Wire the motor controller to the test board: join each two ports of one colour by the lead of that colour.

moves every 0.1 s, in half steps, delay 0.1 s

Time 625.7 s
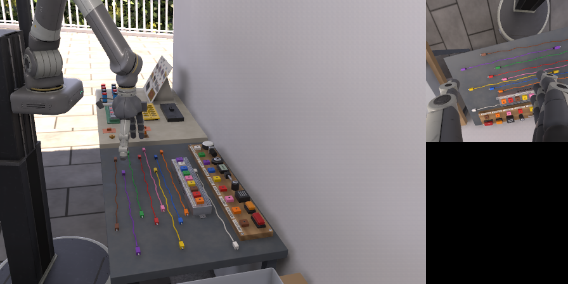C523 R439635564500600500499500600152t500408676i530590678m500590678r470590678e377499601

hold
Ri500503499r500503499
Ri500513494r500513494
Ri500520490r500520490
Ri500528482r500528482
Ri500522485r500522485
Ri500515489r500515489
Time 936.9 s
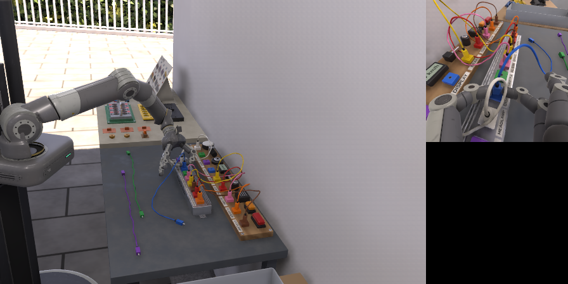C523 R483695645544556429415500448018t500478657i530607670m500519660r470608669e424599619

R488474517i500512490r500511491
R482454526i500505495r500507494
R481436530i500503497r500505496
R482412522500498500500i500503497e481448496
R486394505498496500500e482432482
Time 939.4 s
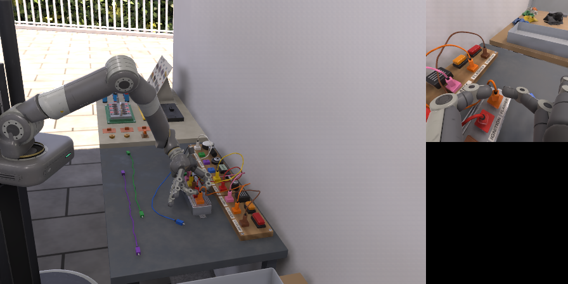C523 R504690577557550435425500434018t500479658i530625657m500520660r470624657e434577570

hold
hold
R502508500m500499500
R502518500t500503499i500498502m500495498r500498501
R502522502t500501500i500499500m500499500r500500499
R500522502t500504498i500497502m500494497r500498502
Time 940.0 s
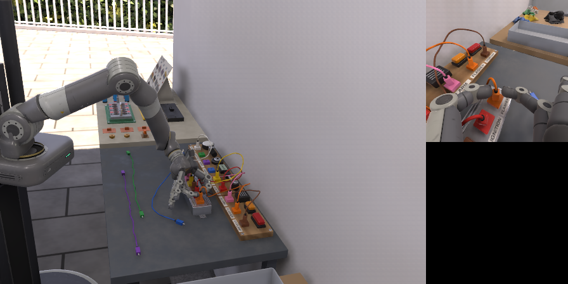C523 R504692577557550435425500434015t500479657i530624657m500517660r470623658e435578570

R500516500t500500501i500500499m500501501r500502499
R500510498t500500501i500505496
R500508498i500505496
Ri500505496
R500502496i500504496
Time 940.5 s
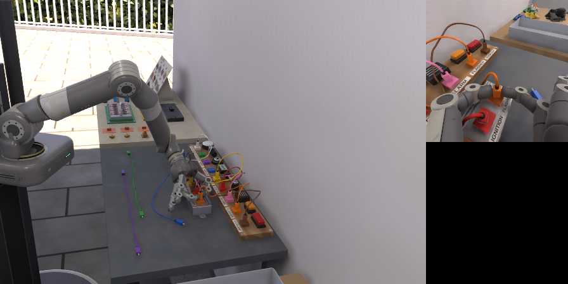C523 R504695578557551436425500434014t500480658i530622660m500518660r470625657e436581571

Ri500502498
hold
Rm500496500
Rm500495500
Rm500495500
Rt500504498i500499501m500494497
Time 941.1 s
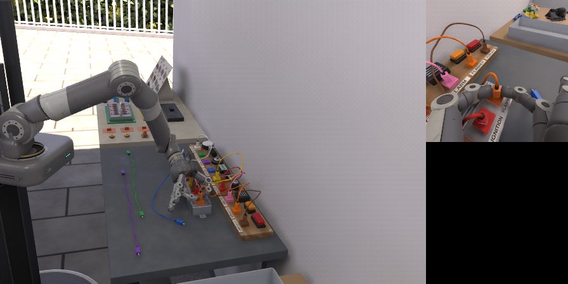C523 R504695577557551436425500434012t500480658i530625657m500515660r470625657e436581570

Rt500513493i500494505m500481488r500497503
Rt500521487i500493506m500470478r500493506
Rt500523486i500493506m500467475r500491508
R500502502498498498500i500492506r500492507
Ri500492506r500492506
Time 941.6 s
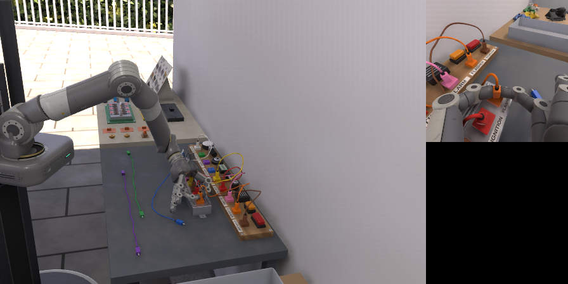C523 R505695577557551436425500434007t500483657i530618663m500513659r470618663e436581570

Ri500492506r500492505
R498504500t500522486i500492505r500494504
R500508500i500492505r500493504
R500514500r500492505
R502518498i500494503m500466474
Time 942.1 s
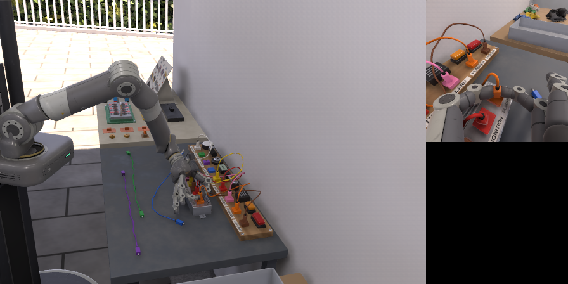C523 R505695577558551436425501433007t500484657i530606671m500514660r470607671e436581570

R502522498r500494503
Ri500495502r500497501
R502518496i500495502r500498501
Ri500495502r500497501
hold
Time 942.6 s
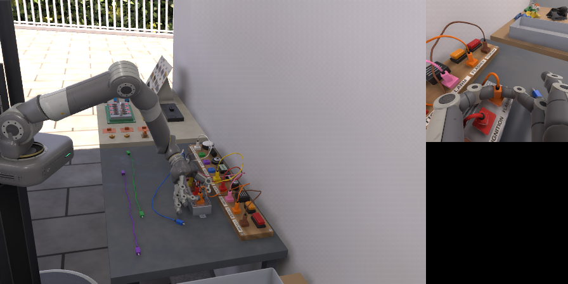C523 R505696577558551436426501433007t500484657i530598675m500514660r470600674e436581570

R500516496
R500512498r500497501e506514503
R500506500
R500500500
R500496502
hold
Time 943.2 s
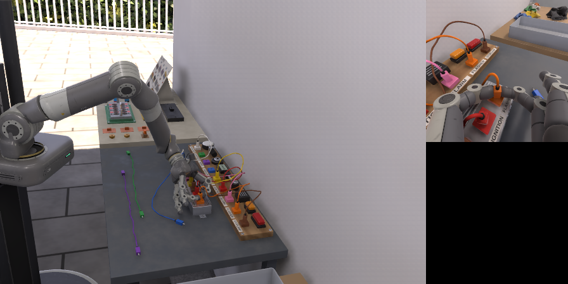C523 R505696578557552436425501433007t500484657i530595676m500514660r470595676e436581570

hold
R500496502t500521486
Rt500514490i500507497m500474482r500508496
Rt500500497i500520489m500494494r500520489
Rt500491500i500519488m500508499r500522487
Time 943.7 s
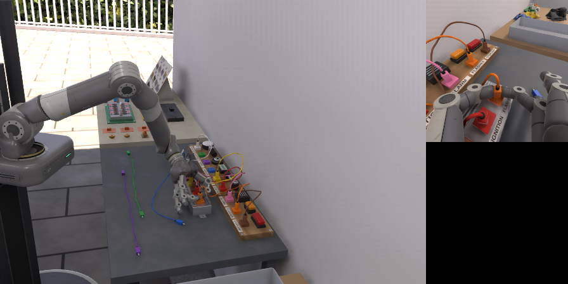C523 R505696578557551436425500433007t500484657i530599674m500514660r470598675e436581570

Rt500489501i500516489m500511500r500520487
Rt500489502i500514489m500512501r500514489
Rt500491501i500510493m500507501
Ri500506495m500502500
Rt500496500m500499500
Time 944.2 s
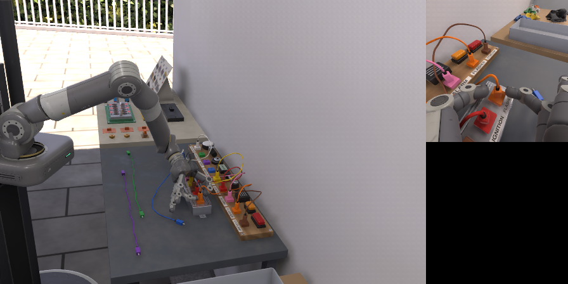C523 R505695578558550436426500433031t500472658i530624658m500526660r470624658e436581571

R500502498i500501499
R498498500t500499501i500504496
R491488507t500500501
R484472518t500502500
R475450529502500502500i500504496
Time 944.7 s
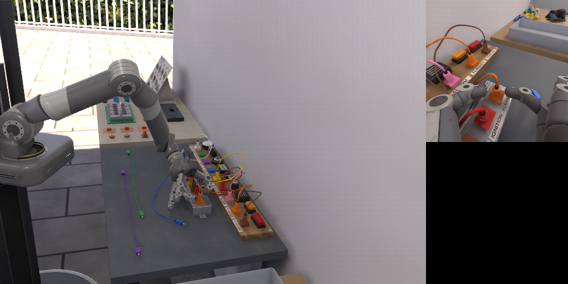C523 R503693579558550436426500433032t500469658i530622659m500525660r470625657e435580571

R469436531507498507500t500503500e468442485
R472432523518488518500t500503500e458426440
R479438510527476529500e441412409
R486444501527468531500e434420402
R490452501523462530500
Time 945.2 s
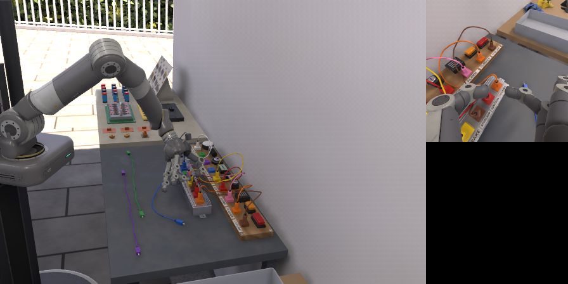C523 R496677585556568452435500424029t500473658i530622660m500525660r470625657e425562561

R492460497519460528500
R493462489515460529500
R494462484515460529500
R496468480513462529500e462504405
R497474470509462529500e481534391
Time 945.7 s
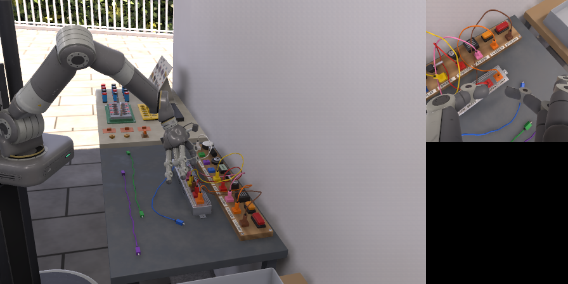C523 R494666584546587483467499405029t500473658i530622660m500525660r470625657e409551537

R496478464509462529500e493554388
R494486458507458533500e500564401
R491498453504454538500e510572423
R491512451500450538500e523574445
R491522449496446539500e533568469
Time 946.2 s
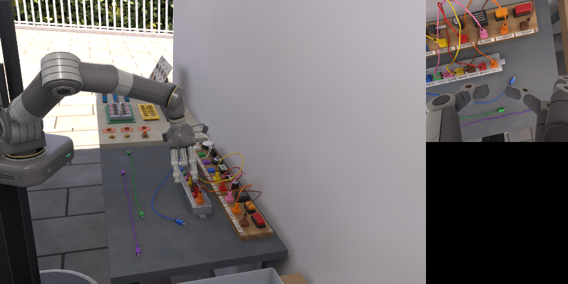C523 R491663574520598501508499400029t500473658i530622660m500525660r470625657e407564511

R489534451493442531500e532564477
R489546453494438517500e519564468
R490554457497436506500e508566461
R490556463498436502500e502568458
R493562473498442500500
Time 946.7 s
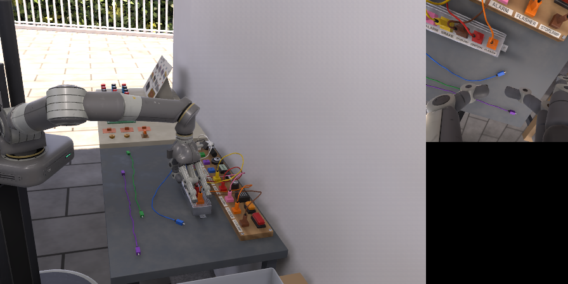C523 R487675561500600501563501422029t500473658i530622660m500525660r470625657e412583501

R496566478498452500500
R496566482500468500500
R497564486e500548482
R497554492500498498500e503538490
R500538498e504526496
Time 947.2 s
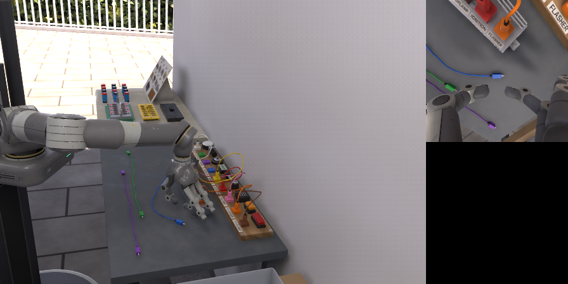C523 R486693556500600501584501446029t500473658i530622660m500525660r470625657e413599494

R500522498
hold
hold
hold
R500500500
R500504500
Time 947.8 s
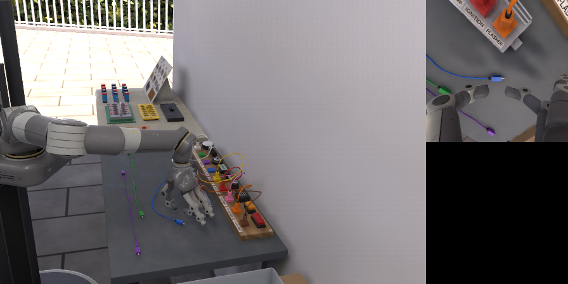C523 R486697556500600500584500446029t500473658i530622660m500525660r470625657e414603493

R500514500500498500500
R500526500500496500500
R500536500500494500500
R500540500500494500500
R500532500500496500500
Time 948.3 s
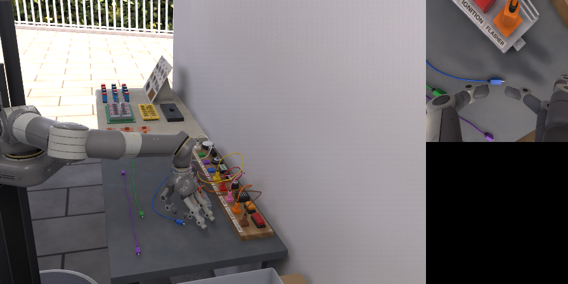C523 R486702556500600500586500448029t500473658i530622660m500525660r470625657e414606493

R500522500e504520500
R498518500e502520498
R500514500500500500500
R500508500
Ri500503497m500499500
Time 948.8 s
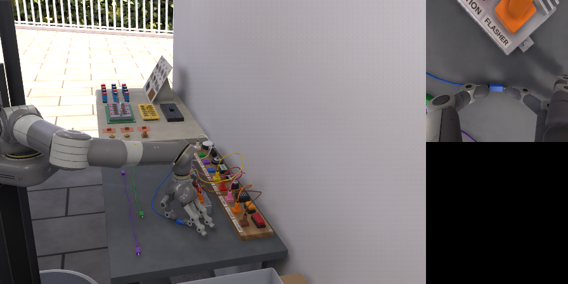C523 R486709556500600500586500450028t500473658i530622660m500525660r470625657e415611493

Rt500502499i500501499m500495498r500496503
Rt500504498i500497503m500491496r500493506
Rt500505498i500493505m500491496r500493506
Rt500504499i500492506m500494498r500492506
Ri500492506m500495499r500492506
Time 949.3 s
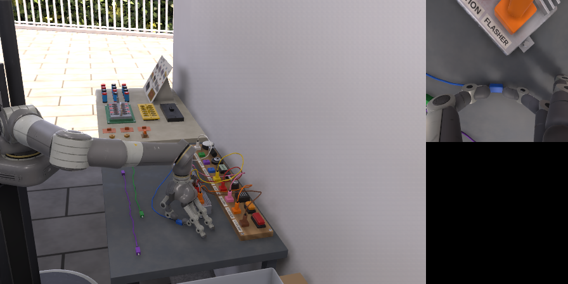C523 R486709556500600500586500450021t500475656i530616664m500520658r470618662e415612493

Rt500504499i500492505r500492506
Ri500492505m500494498r500492505
R498496500t500504499i500494504r500492505
R498488500i500492504r500492505
R500482500t500505499m500493498r500492505
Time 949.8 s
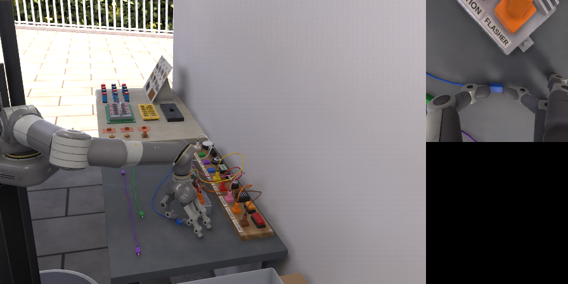C523 R486708555500600500586500450021t500476657i530606671m500520658r470606670e415611493

R502476496i500496502r500492504
R504472481498500496500i500495502
R501474466495500494500t500506498i500494503
R491484451495500494500i500495502r500496501e465492471
R484498439495500492500
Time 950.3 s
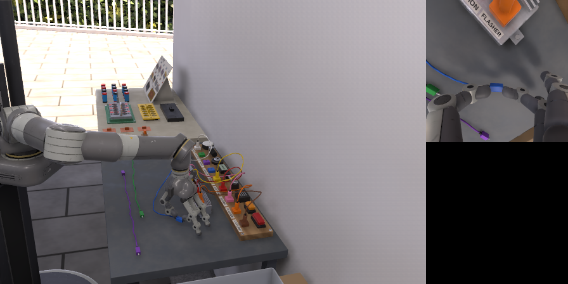C523 R486702550503600498586496450020t500476658i530597675m500520659r470597675e412606491

R478514442497500494500
R479520452498500496500
R487524469
R492524485
R497520494e497520494
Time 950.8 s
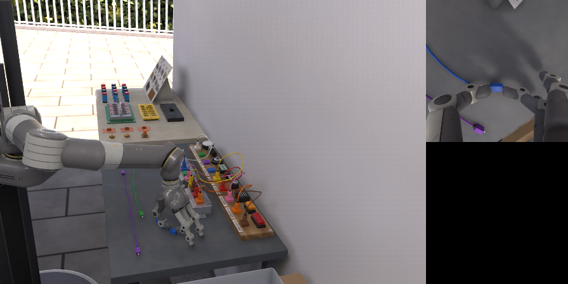C523 R482706537507600496586492450020t500476658i530595676m500520660r470594676e402608483

R500514498
R500506498
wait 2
Rt500503499m500494498
Rt500501500m500498500
R500504500500500498500t500499500m500501500
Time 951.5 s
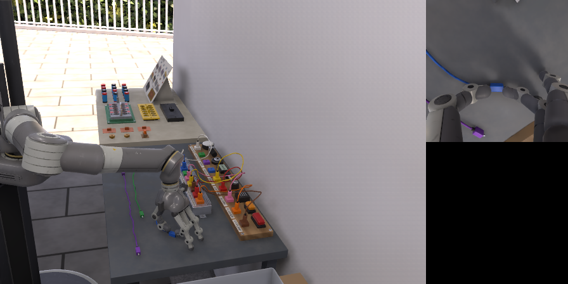C523 R481708537507600496586492450020t500477658i530595676m500520660r470594676e402610482

Rt500497500m500502500
hold
hold
Ri500504498m500502500r500504498
hold
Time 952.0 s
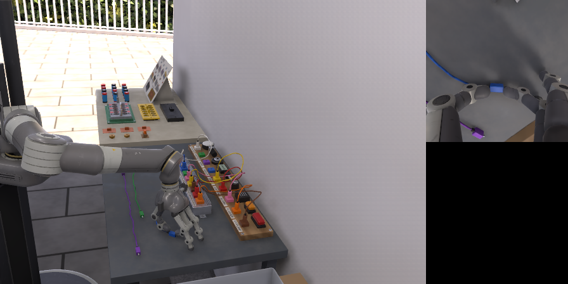C523 R481708537508600496586491450023t500475657i530595676m500522660r470594676e402611482

R500500500t500499501
R500490500
R500480500500502500500
R500474500500510500500i500509495r500509496
R500474500500520500500i500517490r500517491
